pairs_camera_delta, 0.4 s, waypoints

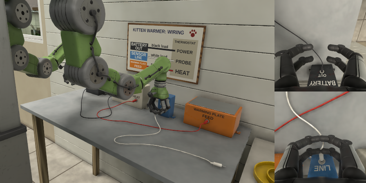R 107 115 1071, -5 95 31, -78 -23 58, 0, tips 18 -5 131, 18 4 132, -18 9 129, -18 -7 129. L -407 -45 1286, -4 95 31, -77 -23 60, 34, tips 18 25 130, 18 -25 131, -18 -25 131, -18 25 131. Base. Camera 466, 5 -95 -30

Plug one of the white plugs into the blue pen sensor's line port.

R: position x=+6 y=-3 z=+7 rotation rx=+0.2 ry=+0.0 rz=-0.1 thumb thumb_x=+0 thumb_y=+17 thumb_z=-13 index index_x=+0 index_y=-26 index_z=-22 middle middle_x=+0 middle_y=-21 middle_z=-14 ring ring_x=+0 ring_y=+21 ring_z=-15 | L: position x=+0 y=+0 z=+0 rotation rx=+0.0 ry=+0.0 rz=+0.1 grip=-1 thumb thumb_x=+0 thumb_y=+0 thumb_z=+0 index index_x=+0 index_y=+0 index_z=+1 middle middle_x=+0 middle_y=-1 middle_z=+0 ring ring_x=+0 ring_y=+0 ring_z=+0 | base forward=+0 left=+0 turn_left=+0.0
